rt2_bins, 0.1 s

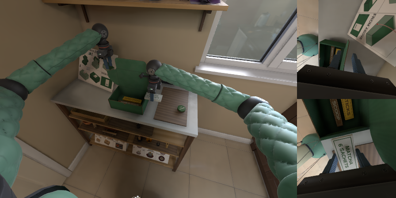R 719 68 128, -1 -1 -100, 99 -12 -1, 54. L 841 393 257, 0 0 -100, 99 -13 0, 34. Base. Camera 147 16 670, 70 10 -70, 15 -99 0

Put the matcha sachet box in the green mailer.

0 131 147 128 128 128 128 139 128 128 128 128 128 128 176 128 128 128
